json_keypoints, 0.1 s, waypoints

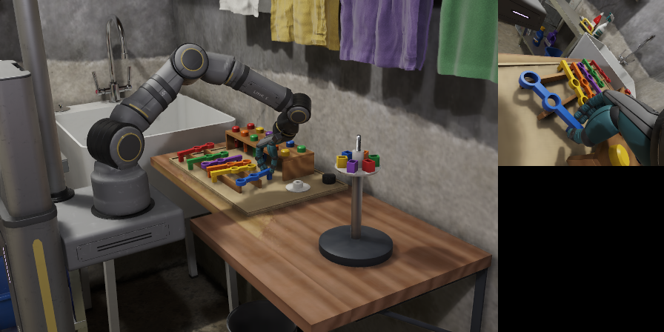R 500 56 50, 0 0 -100, -26 97 0, 19, tips 13 23 105, 18 55 105, 4 55 105. Base. Camera -320 -1281 632, 46 82 -34, 86 -51 -3
{"arm": {"points": [500.2, 55.5, 169.6, 505.3, 37.0, 49.6, 495.2, 74.5, 49.6], "thumb": [12.5, 23.3, 104.5], "index": [17.6, 54.6, 105.4], "middle": [3.6, 54.9, 105.1]}, "base": [0.0, 0.0, 0.000]}

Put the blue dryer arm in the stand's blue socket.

{"arm": {"points": [499.4, 54.8, 166.3, 504.2, 36.6, 46.2, 494.3, 74.2, 46.4], "thumb": [12.8, 23.1, 104.1], "index": [17.6, 54.9, 105.4], "middle": [3.7, 55.1, 105.1]}, "base": [0.6, 0.8, 0.000]}
